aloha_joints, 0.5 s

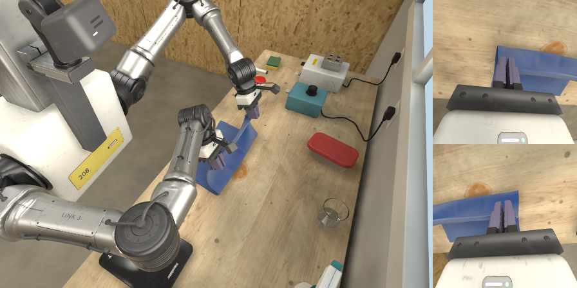R joints 95 -5 -89 102 72 -99 112, 416 142 129, 42 -4 -91, -11 -99 -1, 4. L joints -16 122 2 123 -84 42 35, 447 408 128, 37 -5 -93, -12 -99 1, 3. Torso joints 296. Base. Camera 587 -280 743, -26 61 -75, 92 39 1
[-0.278, 2.136, 0.032, 2.150, -1.467, 0.728, 0.615, 0.04, 1.661, -0.085, -1.557, 1.783, 1.256, -1.724, 1.955, 0.05, 0.296, 0.000, 0.000, 0.000]

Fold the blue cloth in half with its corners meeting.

[-0.089, 2.024, -0.342, 2.362, -1.897, 0.652, 0.859, 0.00, 1.597, -0.196, -1.709, 1.927, 1.168, -1.727, 2.234, 0.07, 0.296, 0.000, 0.000, 0.000]
